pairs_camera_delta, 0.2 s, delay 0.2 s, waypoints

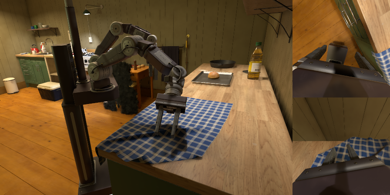R 64 119 596, -25 81 -54, -96 -13 25, 44. L 53 -156 1297, 5 93 35, 28 33 -90, 110. Camera 1297, -5 -93 -35

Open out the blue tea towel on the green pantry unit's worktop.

R: position x=+10 y=+13 z=+8 rotation rx=-9.7 ry=+12.2 rz=+5.4 | L: position x=+0 y=+0 z=+0
